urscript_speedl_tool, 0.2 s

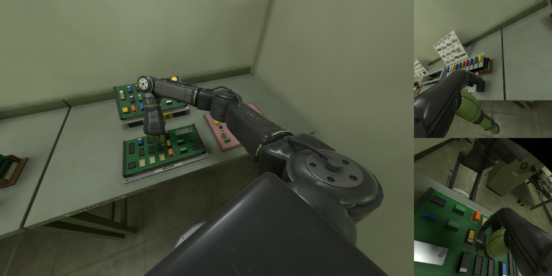R -185 466 372, -2 100 0, 15 1 -99, 15, tips 15 27 124, 15 69 125, 7 44 64, -10 42 57, -21 40 51. L -551 263 32, 1 100 0, 74 -1 -67, 96, tips 15 12 123, 21 -106 124, 4 -106 125, -13 -107 122, -28 -104 102. Base. Head -36 51. Camera 525, 0 77 63, 100 0 0

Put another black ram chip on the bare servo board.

speedl(in_tool([-0.082, 0.026, 0.035, 0.01, 0.00, -0.77]), a=5) # right
rq_move(255) # right
set_thumb([0.000, 0.000, 0.000]) # right
set_index([0.000, 0.000, 0.000]) # right
set_middle([0.000, 0.004, -0.005]) # right
set_ring([0.000, 0.000, 0.000]) # right
set_little([-0.002, 0.005, -0.004]) # right
speedl(in_tool([-0.003, -0.001, 0.001, 0.00, 0.00, 0.00]), a=5) # left
rq_move(0) # left
set_thumb([0.000, 0.000, 0.000]) # left
set_index([0.000, 0.000, 0.000]) # left
set_middle([0.000, 0.000, 0.000]) # left
set_ring([0.000, 0.000, 0.000]) # left
set_little([0.000, 0.000, 0.000]) # left
set_base([0.000, 0.000, 0.00])
set_head([0.00, 0.00])
